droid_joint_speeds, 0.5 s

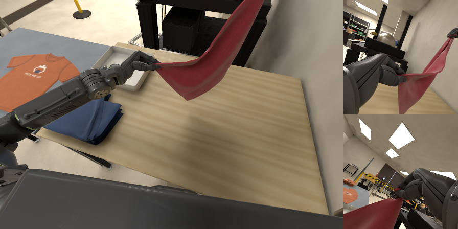R joints 70 44 -32 89 120 -51 -29, 573 -137 514, 27 77 -57, 31 49 82, 0, tips 12 36 104, 19 42 106, 3 40 106, -11 38 102, -23 40 92. L joints 28 62 -41 123 42 -9 86, 503 112 282, 18 -94 -30, -94 -8 -33, 0, tips 12 -35 104, 18 -42 106, 3 -40 106, -11 -38 103, -23 -40 92. Torso joints 746. Base. Head 8 58. Camera 122 10 601, 52 7 -85, 14 -99 0

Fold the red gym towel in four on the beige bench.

[-0.09, 0.12, -0.07, 0.11, -0.23, 0.28, 0.21, 1.00, 0.000, 0.000, 0.000, 0.000, 0.000, 0.000, 0.000, 0.000, 0.000, 0.000, 0.000, 0.000, 0.000, 0.000, 0.000, -0.07, -0.07, 0.34, 0.18, -0.36, -0.51, 0.03, 0.99, 0.000, 0.000, 0.000, 0.000, 0.000, 0.000, 0.000, 0.000, 0.000, 0.000, 0.000, 0.000, 0.000, 0.000, 0.000, 0.000, 0.000, 0.000, 0.000, 0.00, 0.00]
